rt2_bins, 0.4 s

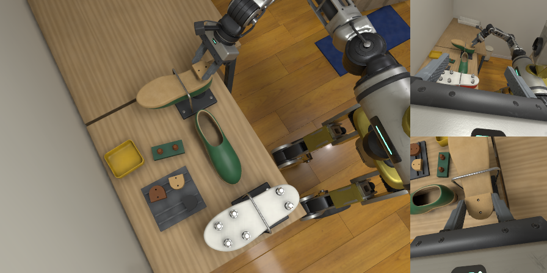R 442 -377 158, 58 9 -81, 16 -99 0, 51. L 376 244 445, 7 -97 -22, -100 -7 1, 110. Base. Camera 561 39 931, -7 -27 -96, -94 34 -2

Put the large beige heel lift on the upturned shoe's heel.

0 128 128 122 128 128 128 161 128 128 128 128 128 128 0 128 128 128
